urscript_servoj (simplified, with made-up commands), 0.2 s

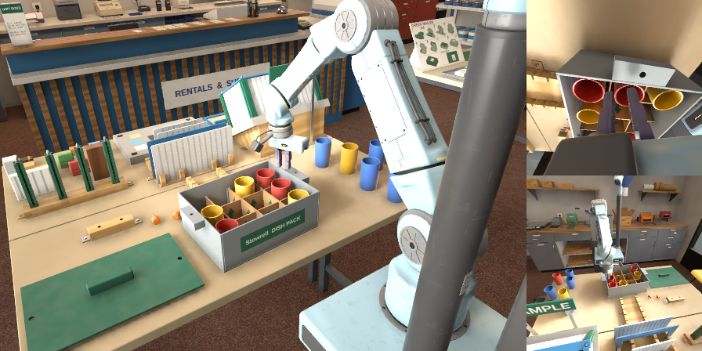R joints 8 35 10 101 -22 53 56, 572 -10 142, -1 0 -100, -90 -43 1, 17. Torso joints 512. Base. Camera -241 535 661, 75 -44 -50, -53 -85 -3
servoj([0.1476, 0.6035, 0.1830, 1.7668, -0.3925, 0.9310, 0.9831])
rq_move(195)
set_torso([0.512])
set_base([0.000, 0.000, 0.0000])

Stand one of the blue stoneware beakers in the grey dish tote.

servoj([0.2462, 0.6474, 0.1982, 1.6787, -0.4292, 0.9784, 0.9235])
